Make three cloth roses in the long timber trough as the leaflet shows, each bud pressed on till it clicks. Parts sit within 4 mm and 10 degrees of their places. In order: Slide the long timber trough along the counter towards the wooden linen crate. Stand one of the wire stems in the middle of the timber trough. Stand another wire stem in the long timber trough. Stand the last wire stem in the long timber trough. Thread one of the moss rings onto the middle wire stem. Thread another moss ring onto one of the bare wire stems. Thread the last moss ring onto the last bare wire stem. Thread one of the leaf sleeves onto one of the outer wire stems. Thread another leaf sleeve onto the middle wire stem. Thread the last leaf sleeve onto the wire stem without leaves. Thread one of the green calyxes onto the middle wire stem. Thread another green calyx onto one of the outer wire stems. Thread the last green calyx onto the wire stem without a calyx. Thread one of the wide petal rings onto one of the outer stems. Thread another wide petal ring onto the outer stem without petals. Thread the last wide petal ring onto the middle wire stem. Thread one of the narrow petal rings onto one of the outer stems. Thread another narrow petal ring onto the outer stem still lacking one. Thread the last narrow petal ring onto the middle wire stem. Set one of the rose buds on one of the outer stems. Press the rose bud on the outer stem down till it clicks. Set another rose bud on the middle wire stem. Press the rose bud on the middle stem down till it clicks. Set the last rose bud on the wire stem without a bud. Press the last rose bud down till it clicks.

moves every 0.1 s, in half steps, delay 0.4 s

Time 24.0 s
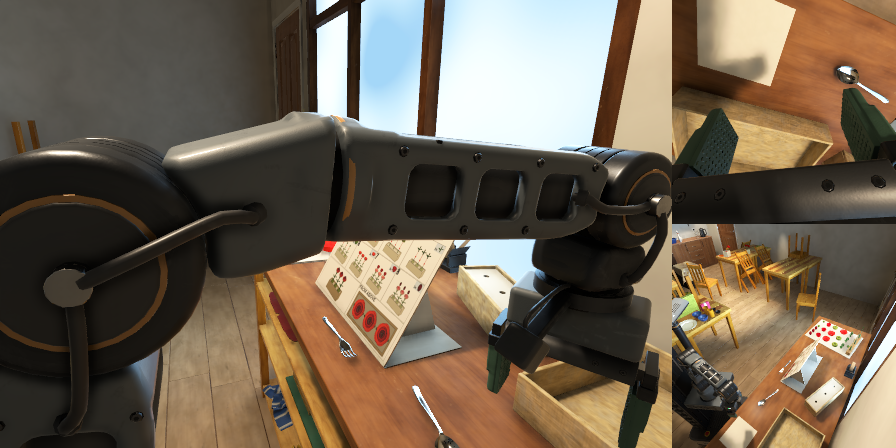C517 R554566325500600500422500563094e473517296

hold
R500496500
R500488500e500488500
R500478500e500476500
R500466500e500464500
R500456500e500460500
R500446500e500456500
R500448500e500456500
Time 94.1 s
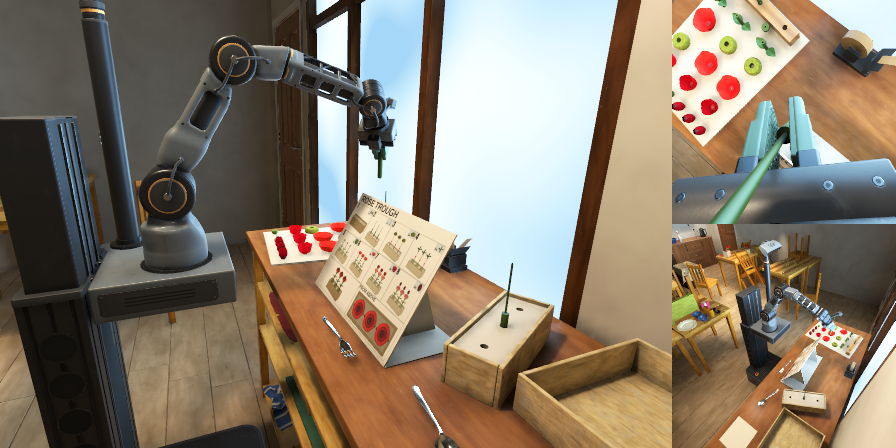C517 R530534534522577560594500465013e437477475

B439500499
B446500500
B455500500
B466500500
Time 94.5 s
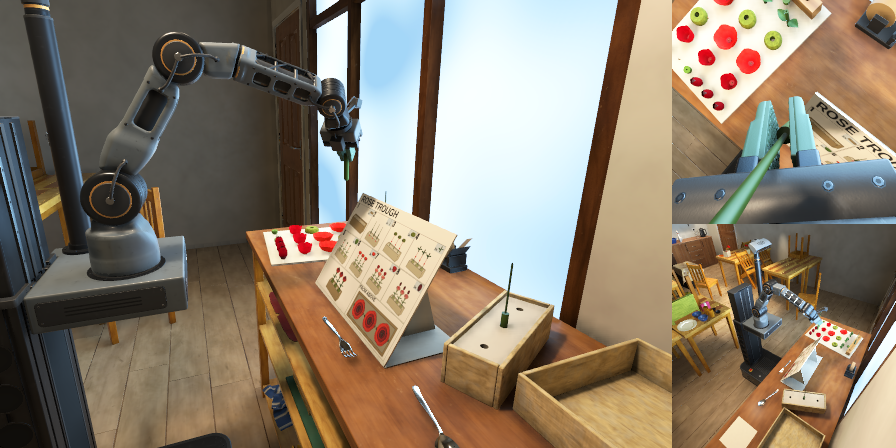C517 R508533525523576560594500465013e418477467

B478500500
B491500499
B499500495
B501500488
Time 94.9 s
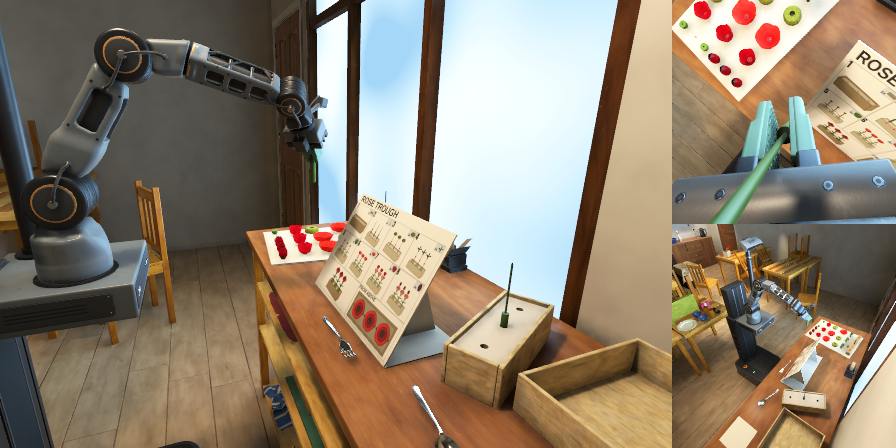C517 R485533516523576560594500465013e393477458

B500500480
B500500472
R501500498 B501500464
B501500457
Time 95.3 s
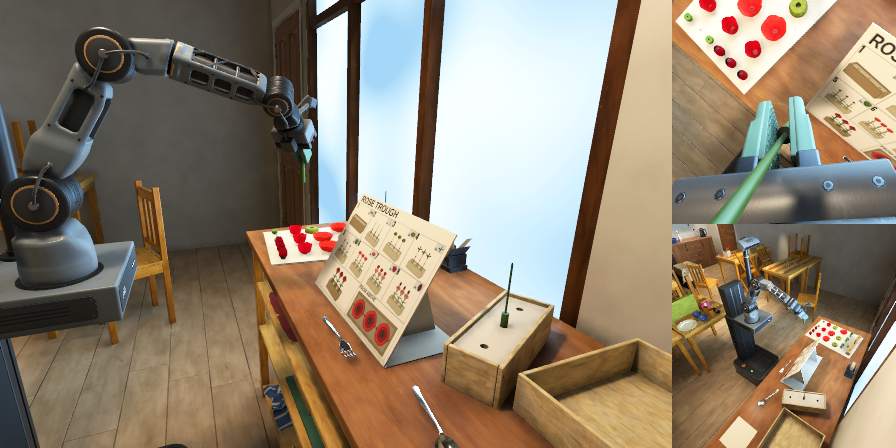C517 R482534514523577560593500464013e392477456

B500500450
R499498497 B500500444
B500500438
B500500433
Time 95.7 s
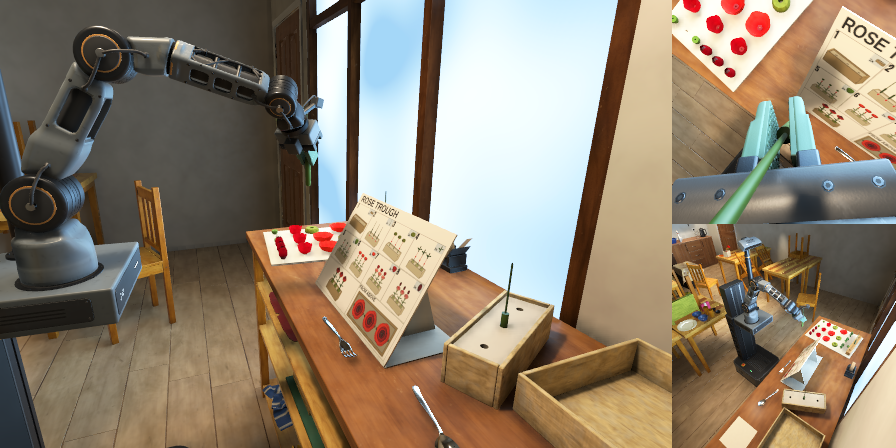C517 R488534502528577558590500456013e393477451

R500500498 B500500428
R500500498 B500500423
B500500420
B500500417
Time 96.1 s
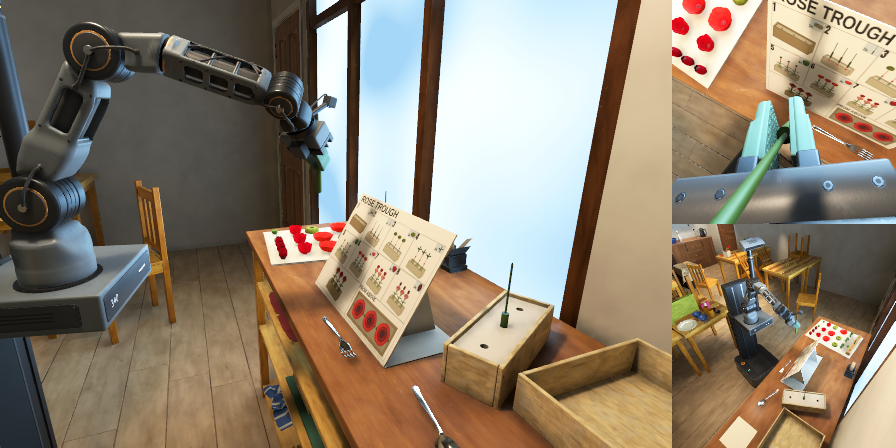C517 R497533476537577552581500442013e394477442

B500500414
B500500412
B500500412
B500500412
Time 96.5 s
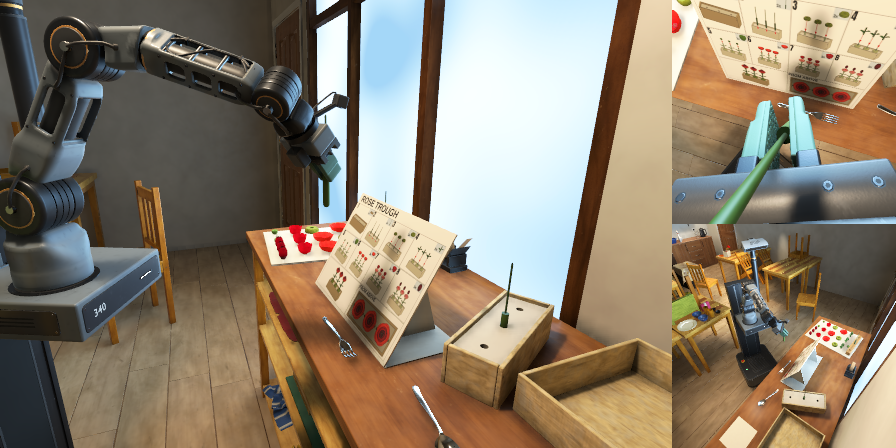C517 R501534440548577543567500425013e394477430

B500500413
B500500414
B500500417
B500500419
